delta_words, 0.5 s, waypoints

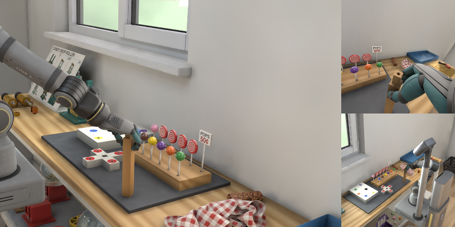R -93 382 1065, 17 84 51, 95 0 -32, 22, tips 13 21 105, 18 56 105, 4 56 105. Base. Camera 546, 1 26 96, 100 -5 0

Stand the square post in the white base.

R right 0 close 17t501512497i500493498m500497499 B500500500
